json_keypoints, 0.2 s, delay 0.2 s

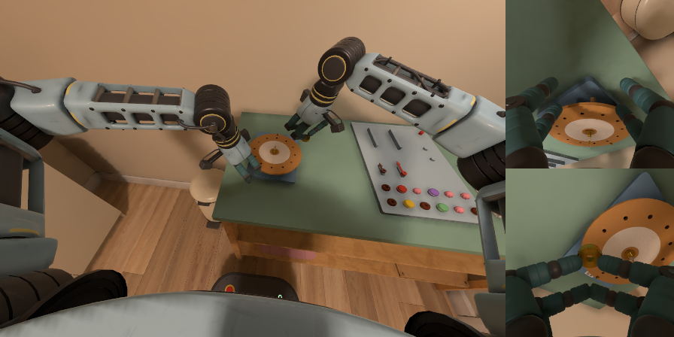R 540 -99 103, 15 12 -98, -59 81 1, 13, tips 19 -14 108, 19 15 108, -19 5 108, -19 -6 108. L 433 67 60, 18 -20 -96, 73 68 0, 71, tips 18 43 131, 19 -44 131, -19 -43 131, -19 42 131. Base. Camera 128 8 456, 60 6 -80, 11 -99 0
{"right": {"points": [522.1, -112.7, 221.3, 550.1, -111.9, 103.4, 530.7, -85.3, 103.6], "thumb": [18.5, -14.4, 108.3], "index": [18.6, 14.7, 107.9], "middle": [-18.6, 5.4, 108.1], "ring": [-18.6, -5.6, 108.1]}, "left": {"points": [411.0, 90.3, 175.2, 465.8, 97.8, 59.5, 399.7, 35.8, 59.6], "thumb": [18.5, 42.6, 131.5], "index": [18.6, -44.3, 131.3], "middle": [-18.6, -43.5, 131.2], "ring": [-18.6, 41.6, 131.2]}, "base": [0.0, 0.0, 0.000]}

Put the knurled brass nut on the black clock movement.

{"right": {"points": [520.9, -82.9, 221.0, 539.1, -64.8, 103.3, 520.8, -56.7, 103.4], "thumb": [18.5, -9.8, 105.2], "index": [18.6, 8.1, 103.8], "middle": [-18.6, -1.5, 103.3], "ring": [-18.6, 1.4, 103.3]}, "left": {"points": [410.2, 90.9, 172.5, 461.1, 93.9, 57.0, 403.8, 40.1, 57.1], "thumb": [18.5, 36.2, 131.5], "index": [18.6, -37.6, 131.3], "middle": [-18.6, -35.8, 131.2], "ring": [-18.6, 33.8, 131.2]}, "base": [0.2, 0.2, -0.001]}
